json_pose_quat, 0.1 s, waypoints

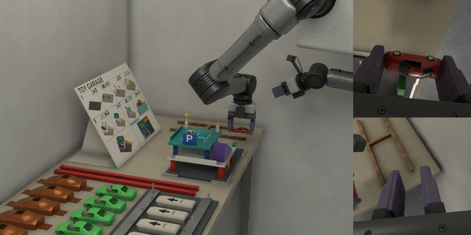R 310 -200 185, 87 0 -50, 0 -100 0, 23. L 357 -21 69, 0 -1 -100, -93 -36 0, 67. Base. Camera -621 1586 724, 59 -74 -31, -78 -63 2
{"right": {"position": [0.310, -0.200, 0.185], "rotation": [0.000, 0.866, 0.002, 0.500], "gripper": 0.023}, "left": {"position": [0.357, -0.021, 0.069], "rotation": [0.001, 0.824, -0.567, 0.003], "gripper": 0.067}, "base": [0.000, 0.000, 0.000]}

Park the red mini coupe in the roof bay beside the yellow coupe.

{"right": {"position": [0.310, -0.199, 0.185], "rotation": [0.002, 0.866, 0.000, 0.500]}, "left": {"position": [0.356, -0.020, 0.134], "rotation": [-0.004, 0.822, -0.570, -0.001], "gripper": 0.062}}
